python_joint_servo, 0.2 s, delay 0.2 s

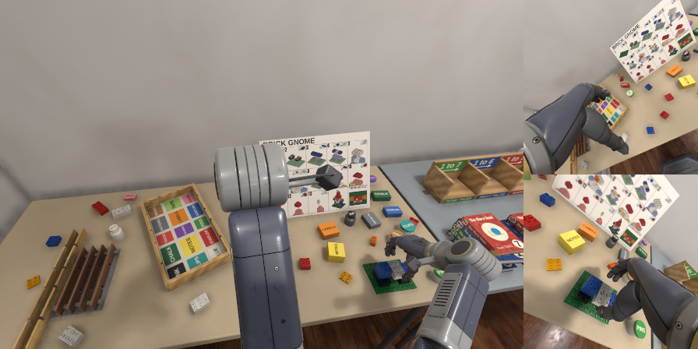R joints 40 19 11 82 26 -77 -51, 443 -465 85, 1 2 -100, 100 1 1, 60, tips 15 8 124, 24 83 125, 6 83 125, -10 40 60, -22 40 54. L joints -82 65 46 103 -67 -98 -1, 426 -49 382, 0 0 -100, -100 0 0, 96, tips 15 12 123, 21 -106 124, 4 -106 125, -13 -107 122, -28 -104 102. Torso joints 650. Base. Camera 116 -16 760, 75 -12 -65, -15 -99 0
right.servo_j([0.698, 0.324, 0.184, 1.430, 0.460, -1.341, -0.898])
right.gripper.move(0.060)
right.move_thumb(0.015, 0.008, 0.124)
right.move_index(0.024, 0.083, 0.125)
right.move_middle(0.006, 0.083, 0.125)
right.move_ring(-0.010, 0.040, 0.060)
right.move_little(-0.022, 0.040, 0.054)
left.servo_j([-1.425, 1.136, 0.800, 1.794, -1.162, -1.714, -0.017])
left.gripper.move(0.096)
left.move_thumb(0.015, 0.012, 0.123)
left.move_index(0.021, -0.106, 0.124)
left.move_middle(0.004, -0.106, 0.125)
left.move_ring(-0.013, -0.107, 0.122)
left.move_little(-0.028, -0.104, 0.102)
torso.move(0.650)
base.move(0.000, 0.000, 0.000)

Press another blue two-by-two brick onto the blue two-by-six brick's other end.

right.servo_j([0.624, 0.232, 0.133, 1.593, 0.490, -1.422, -0.885])
right.gripper.move(0.059)
right.move_thumb(0.015, 0.010, 0.124)
right.move_ring(-0.010, 0.041, 0.063)
right.move_little(-0.022, 0.041, 0.058)
left.servo_j([-1.425, 1.135, 0.801, 1.794, -1.161, -1.713, -0.017])
